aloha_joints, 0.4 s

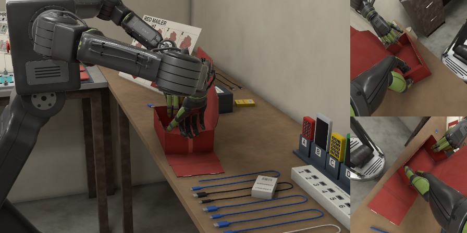R joints 77 43 -98 107 82 -60 -28, 407 -135 868, 5 -33 -94, 0 95 -33, 0, tips 64 96 79, 23 80 105, 5 84 111, -13 77 106, -32 68 91. L joints 85 47 -115 94 -52 40 105, 426 145 853, 0 -5 -100, 8 100 -5, 5, tips 15 -38 121, 23 -58 124, 6 -59 123, -10 -43 56, -22 -42 51. Torso joints 455. Base. Camera -50 -1481 1471, 27 90 -35, 96 -29 -1
[1.476, 0.823, -2.002, 1.643, -0.902, 0.703, 1.840, 0.06, 0.015, -0.038, 0.121, 0.023, -0.058, 0.124, 0.006, -0.059, 0.123, -0.010, -0.043, 0.056, -0.022, -0.042, 0.051, 1.348, 0.758, -1.708, 1.866, 1.433, -1.043, -0.486, 0.00, 0.064, 0.096, 0.079, 0.023, 0.080, 0.105, 0.005, 0.084, 0.111, -0.013, 0.077, 0.106, -0.032, 0.068, 0.091, 0.455, 0.000, 0.000, 0.000]

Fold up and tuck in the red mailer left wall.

[1.317, 0.878, -1.842, 1.568, -0.706, 0.774, 1.589, 0.00, 0.021, -0.069, 0.105, 0.020, -0.043, 0.117, 0.006, -0.048, 0.117, -0.010, -0.043, 0.056, -0.021, -0.042, 0.051, 1.342, 0.732, -1.727, 1.836, 1.424, -1.064, -0.477, 0.00, 0.064, 0.096, 0.079, 0.025, 0.088, 0.108, 0.004, 0.084, 0.111, -0.016, 0.084, 0.109, -0.032, 0.069, 0.091, 0.455, 0.000, 0.000, 0.000]
